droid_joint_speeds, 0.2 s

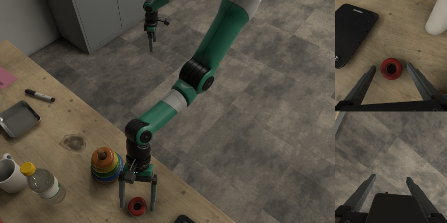R joints 5 35 20 0 -55 -5, 375 -235 768, 0 0 -100, 0 -100 0, 80. L joints 54 34 53 156 61 46, 249 683 921, -2 57 -82, 100 5 0, 80. Torso joints 405. Base. Camera 125 891 1719, 9 -58 -81, -99 -15 0

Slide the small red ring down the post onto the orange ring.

[0.00, 0.00, 0.00, 0.00, 0.00, 0.00, 0.00, 0.00, 0.00, 0.00, 0.00, 0.00, 0.00, 0.00, 0.000, 0.000, 0.000, 0.00]
